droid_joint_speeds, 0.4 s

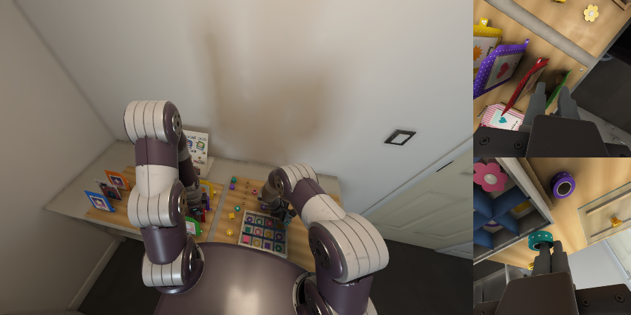R joints -27 31 59 76 -50 45 0, 370 -166 928, 1 -59 -80, 95 -24 19, 6. L joints 14 29 4 147 5 0 -88, 284 246 1019, 1 0 -100, -93 -36 -1, 20. Torso joints 836. Base. Camera 20 18 1710, 65 14 -74, 21 -98 0

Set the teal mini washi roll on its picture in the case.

[-0.69, 0.07, 0.10, -0.26, -0.02, 0.13, 0.35, 0.94, 0.00, 0.03, 0.00, 0.00, -0.02, -0.02, 0.02, 0.79, 0.006, 0.000, 0.000, 0.000]
